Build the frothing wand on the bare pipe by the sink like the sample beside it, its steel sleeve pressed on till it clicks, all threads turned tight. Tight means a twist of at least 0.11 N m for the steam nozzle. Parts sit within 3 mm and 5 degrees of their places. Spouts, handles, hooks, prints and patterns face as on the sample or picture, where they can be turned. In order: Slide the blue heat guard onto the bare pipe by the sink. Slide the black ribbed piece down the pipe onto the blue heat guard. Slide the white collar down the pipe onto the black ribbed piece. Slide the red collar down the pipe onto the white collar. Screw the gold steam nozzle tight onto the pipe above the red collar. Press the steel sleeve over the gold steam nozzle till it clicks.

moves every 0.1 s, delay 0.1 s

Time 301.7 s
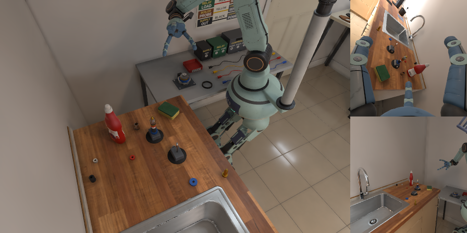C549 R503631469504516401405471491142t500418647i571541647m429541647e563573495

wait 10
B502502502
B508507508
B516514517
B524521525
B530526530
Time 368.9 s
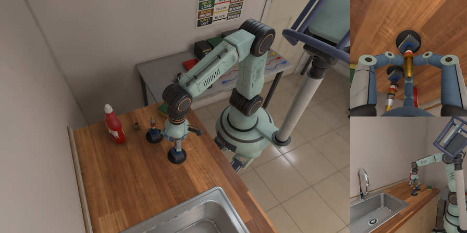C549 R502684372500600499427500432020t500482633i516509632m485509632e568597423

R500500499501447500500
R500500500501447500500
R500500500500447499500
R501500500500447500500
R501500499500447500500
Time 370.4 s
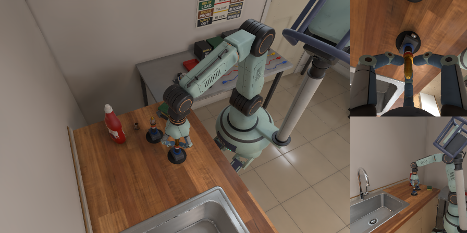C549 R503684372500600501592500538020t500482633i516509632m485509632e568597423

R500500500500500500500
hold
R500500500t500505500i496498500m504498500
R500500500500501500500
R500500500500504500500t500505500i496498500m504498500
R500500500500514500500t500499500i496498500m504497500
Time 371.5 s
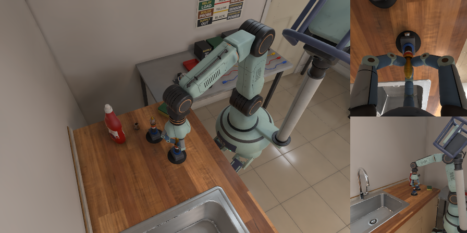C549 R503684372501600501597500475010t500486632i511507632m490507632e568597423

R499500500500554501500m514489487
R499500500499553500500
R499500500499553500500
R500500501500554500500
R500500501500554500500
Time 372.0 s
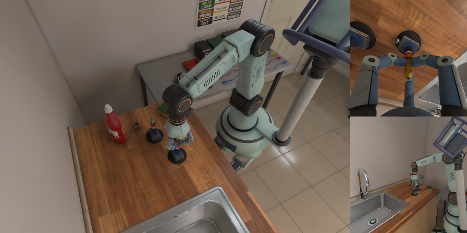C549 R503684372500600500531500405009t500487632i511507632m491507632e568597423

R500500501500554500500
R500500501500553500500
R500500501500553500500
R500500501500554500500
R500500501499553500500
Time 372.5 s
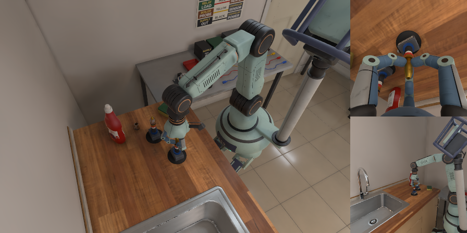C549 R502684372501600500436500423009t500487632i511507632m490507632e568597423

R500500501499553500500
R500500501500554500500
R500500501500553500500
R501500501500553501500i485489487m513488486
R501500501500553500500
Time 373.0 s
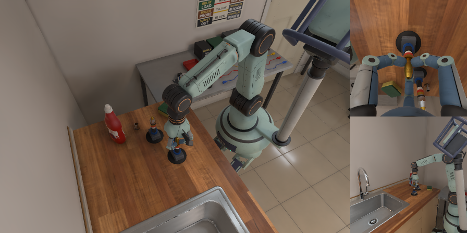C549 R502684372500600499401500512009t500487632i511507632m491507632e568597423

R501500501500553500500
R501500500500552500500
R501500500500552500500
R501500500500554500500
R501500500500553500500
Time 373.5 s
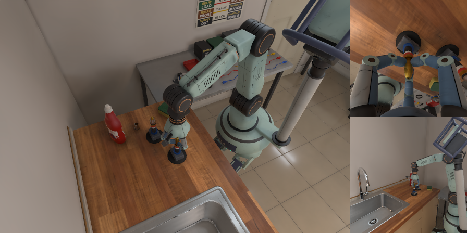C549 R503684372500600500456500590009t500487632i511507632m491507632e569597423

R501500500500553500500
R501500500500553501500
R501500500500549501500
R500500500500542500500
R500500500500525500500
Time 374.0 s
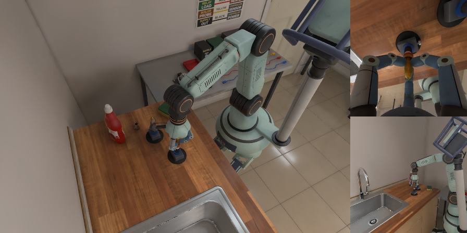C549 R503684372499600500547500588009t500487632i511507632m490507632e569597424

R500500500500509500500i486489487m513487486
Rt500511492i488490489m511488488
Rt500509494i491492492m508490491
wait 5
R500500500500499500500t500505497i495496496m504495496
R500500500500496500500t500499500i499500500m501500500
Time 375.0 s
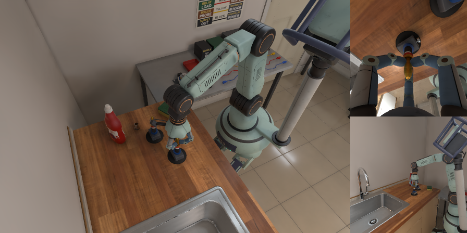C549 R503684372500600500559500580009t500486632i511506632m490506632e569597423

R500500500500486500500t500498500i502501500m498501500
R500500500500475500500t500496500i503502500m497502500
R500501500500463500500
R499501500500452500500
R499500500500447500500t500500499i502500500m498501500
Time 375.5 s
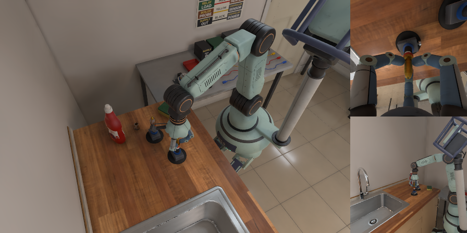C549 R503684372499600500527500596016t500482632i513508632m488508632e569597424

R500500500501448500500t500501500m498501500
R500500501501448500500i501500500
R499500500500447500500t500500501
R499500500500447499500
R500500500500447499500
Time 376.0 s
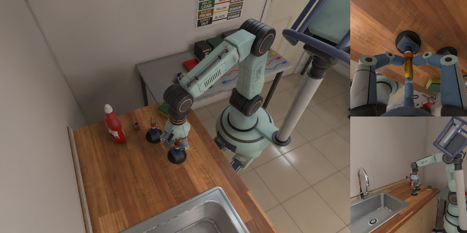C549 R503684372499600500434500575019t500482632i515508632m485509632e569597424

R500500500500447500500m499500501
R499500500500447500500
R499500500500448500500
R499500500500446500500
R500500500500446500500
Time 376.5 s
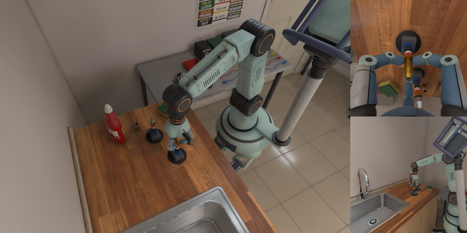C549 R502684372500600499401500486019t500482633i515508632m485509633e568597423

R500500499501447500500
R500500499501448500500
R500500499500448500500
R500500500500448500500
R501500500500447500500
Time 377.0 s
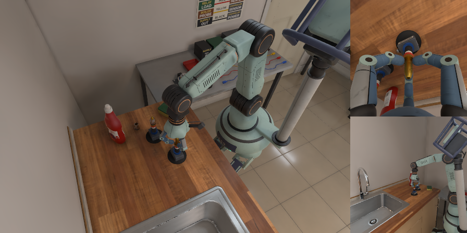C549 R502684372500600500458500409019t500482633i515508632m485509633e568597423

R501500499501446500500
R500500499501447500500
R500500500500451500500
R501500500500459500500
R501500500500475500500
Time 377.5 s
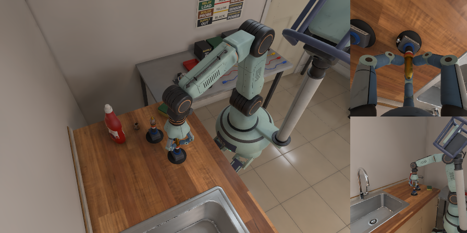C549 R502684372500600500551500414019t500482633i515508632m485509633e568597423

R500500500500491500500
hold
hold
R500500500500502500500t500505500i496498501m504497500
R500500500500504500500
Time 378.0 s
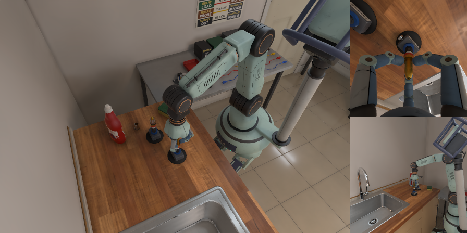C549 R503684372500600500569500428019t500482633i515508632m485509633e568597423

R500500500500513500500t500505500i496498500m505497500
R500500500500524500500t500500499i499500500m505497500
R500500500500537500500t500501499i498499499m501499499
R500501500500546500500t500506496i491495494m507496494
R500501500500549500500t500511493i485492489m512492489
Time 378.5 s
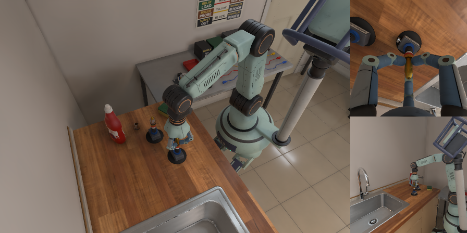C549 R502684372500600500539500408012t500485633i513507634m489507634e568597423

R499500501500550500500t500514490i482490485m516490485
R499500501499551500500t500513491m515490487
R500500500499550500500
R500499500500550500500
R500499501500551500500
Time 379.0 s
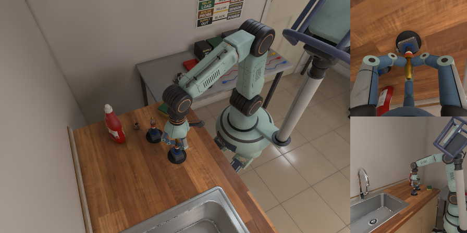C549 R502684372500600499450500414009t500487632i511506632m490507632e568597423

R500499501500550500500
R500499501500550500500
R500499501500551500500
R500500501500550501500
R500500500500551501500
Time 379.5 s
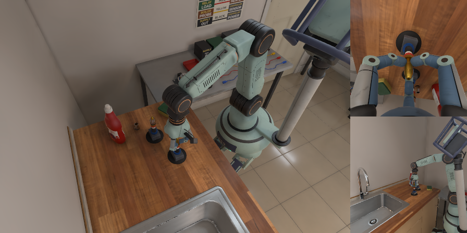C549 R502684372501600500400500491009t500487632i512506632m490507632e568597423

R500499500499550500500
R500499500499539500500m514488487
R500499500500529500500
R500500500500526500500
R500500500500525500500
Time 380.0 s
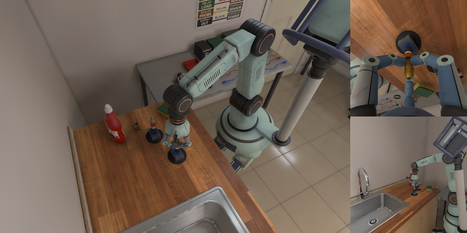C549 R503684372500600499424500564009t500487632i513505633m491507632e569597423

R500500500500525500500
R499500500500523500500i480494485m511485487
R499500500500518500500
R500500500500512500500
R500500500500509500500i479497485m510483486
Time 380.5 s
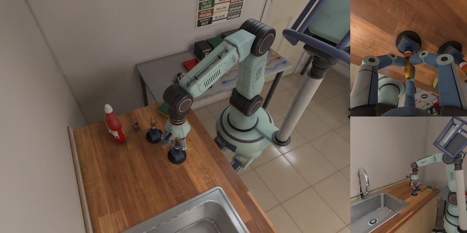C549 R503684372500600499457500590010t500487632i513503633m492509632e569597423

R500500500500508500500
R500500500500508500500
R500500500500498500500i478498485m510482486
hold
Rm509481486
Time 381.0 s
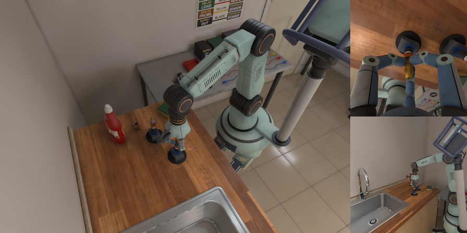C549 R503684372500600500465500594010t500487632i513503633m492509632e569597424

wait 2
Rt500507495i488497492m506489492
R500500500500502500500t500501500i498500500m501499500
Rt500498500i502501500m499501500
R500498500500502500500t500496500i503502500m497502500
R500490501t500491499i507506499m490504499
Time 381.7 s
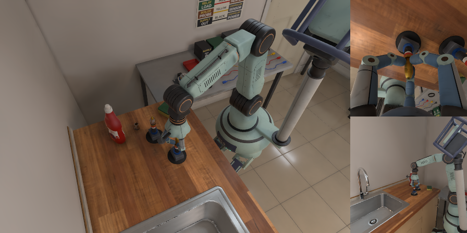C549 R503684372500600500465500594013t500485633i515503633m491510633e569597423

R500478501t500485500i511510499m484506499
R501463500t500490500i508508500m488504500
R500453500500499501500t500496500m493501500
R497447503500498502500m498499501
R492446507500498503500i500501500
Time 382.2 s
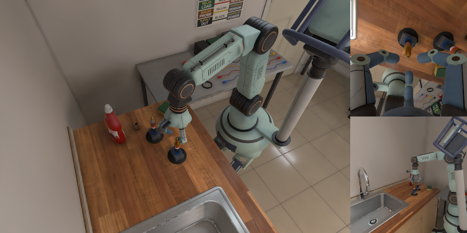C549 R502666372498600499465500594038t500472632i524513632m477514632e571596426

R483452514500498504500
R474462522501497504500
R465476529501496504500
R459491532501497504500
R457504534501497504500
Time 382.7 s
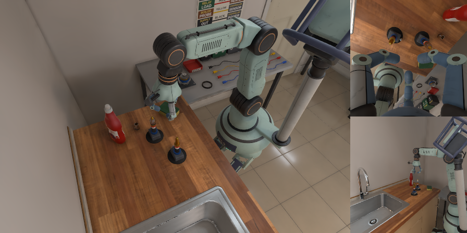C549 R489646383491600499460497592038t500473632i524513632m476514633e571597425

R458515534501496505500
R461525531501496505500
R465533528501497505500
R468540525501497505500
R472545522501496505500
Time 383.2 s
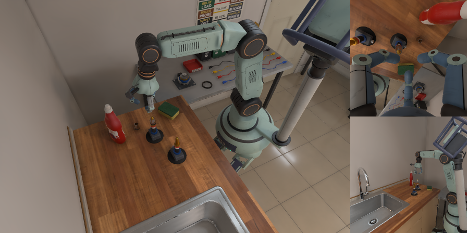C549 R468658400484599499455494589038t500473632i524513632m476514633e563599423

R477550518501497505500
R481552515501497505500
R485551512501497504500
R488547510501498504500
R491538507
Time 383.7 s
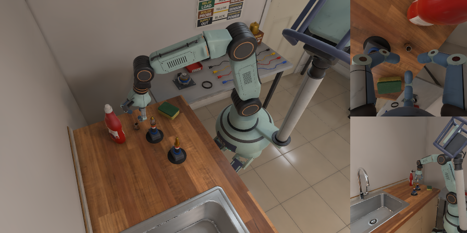C549 R457684408477597499450489586038t500473632i524513632m476514633e555601423

R494525505500499502500
R497513503
hold
hold
hold
hold
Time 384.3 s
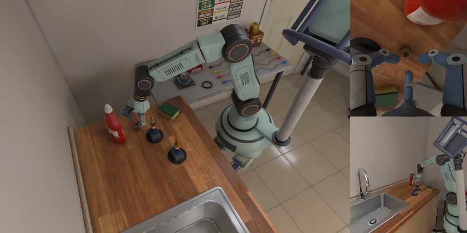C549 R455693410474597499450487586038t500473632i524513632m476514633e552602423

R498508499
R497516498
R497519498
R498518499
R500518500
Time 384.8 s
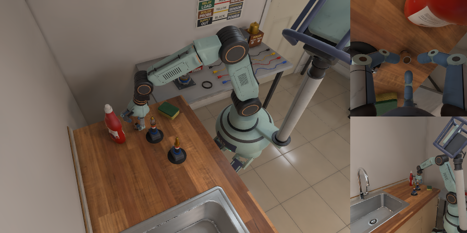C549 R454699409474597499450487586038t500473632i524513632m476514633e549604422

R500518500
R500514500
R500508500
R500503500
hold
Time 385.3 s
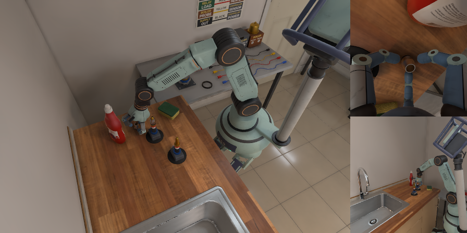C549 R454706410474597499450487586038t500473632i524513632m476514633e546605422

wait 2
Rt500505500i496498500m505497500
hold
Ri496498500
Rt500503500i496498500m505497500
Ri496498500m505497500
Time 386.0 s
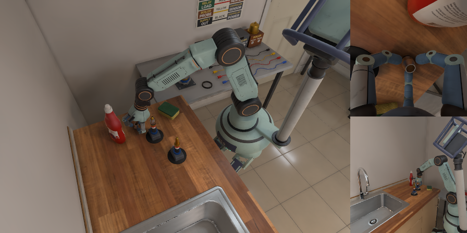C549 R454706410474597499450487586029t500478632i520512632m481511633e546605422

Rt500503500i496498500m505497500
Rt500503500i496498500m505497499
Rt500504500i499500500m501500499
Rt500502498i495497497m505497497
Rt500505496i491495493m509495493
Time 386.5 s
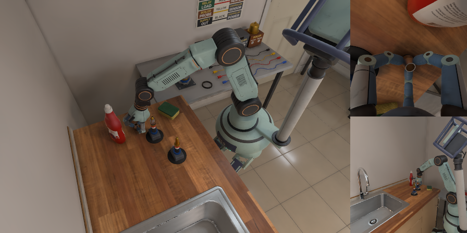C549 R454706410474597499450487586021t500481633i517510633m485508633e546605422

Rt500507494i487492490m513492490
Ri488493492
Ri490494494m513493491
Rt500508495
hold
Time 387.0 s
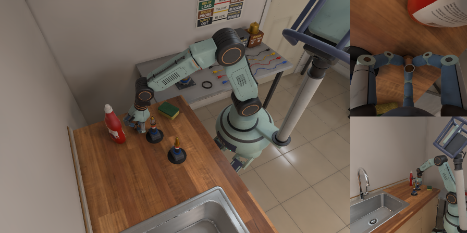C549 R454706410474597499450487586020t500481632i515509631m485508632e546605422

hold
R500491500
R500481500500499500500
R501469499501497500500
R503459498501495499500
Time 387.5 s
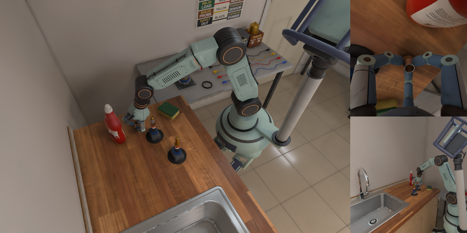C549 R454702409474597499449487585020t500481632i515509631m486508632e547604422

R506452496501494498500
R509452494500493498500
R513452490500491498500
R518455486501491498500
R522458482501491498500
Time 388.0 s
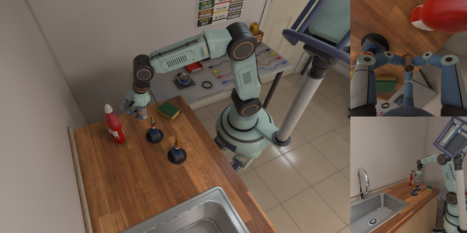C549 R458678406477597497439488578020t500481632i515509631m486508632e556601423

R526462479501490498500
R529467477500490498500
R532471475500490498500
R535476472500489498500
R537481471500489498500
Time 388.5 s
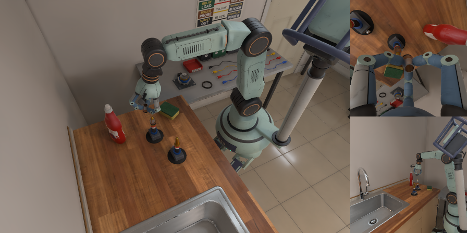C549 R474656393481598494424489564020t500481632i515509631m486508632e570597425

R538488470500490498500
R540494469499491499500
R538505469499491499500
R535516472500491498500i491494495
R526528478500493498500
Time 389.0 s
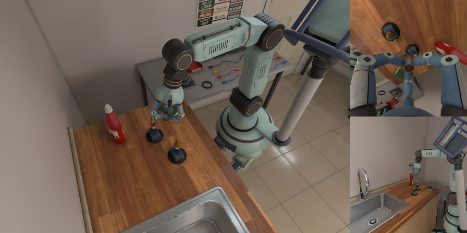C549 R494653378483598491414490550020t500481632i515509631m486508632e578595430

R517534486499495499500
R508529493499496499500
R503520498499497499500
R500511500
R500503500
